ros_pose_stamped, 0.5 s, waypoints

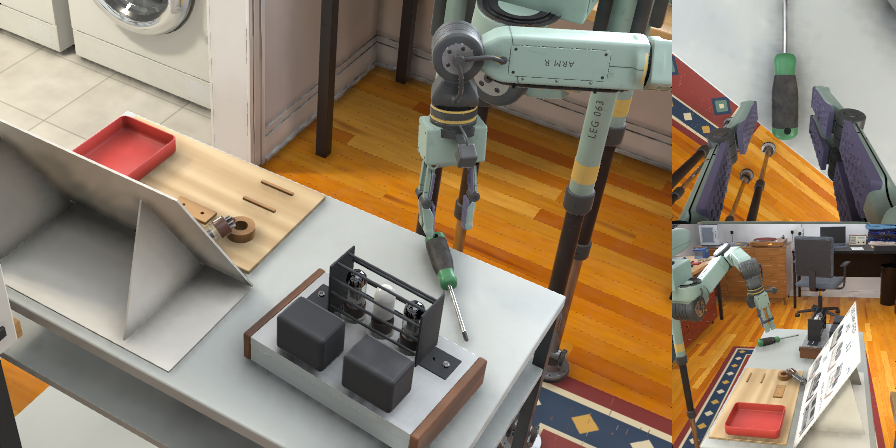R 536 29 92, 20 14 -97, 58 -81 0, 46. Base. Camera 1631 356 1037, -69 -32 -65, -45 89 4
pose: {position: {x: 0.5358, y: 0.0287, z: 0.0916}, orientation: {x: -0.946, y: -0.302, z: -0.115, w: 0.037}}
gripper: {position: 0.0458}
base: {forward: 0.0000, left: 0.0000, turn_left: 0.000}

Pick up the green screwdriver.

pose: {position: {x: 0.5355, y: 0.0268, z: 0.0282}, orientation: {x: -0.946, y: -0.302, z: -0.115, w: 0.037}}
base: {forward: 0.0000, left: 0.0002, turn_left: 0.000}
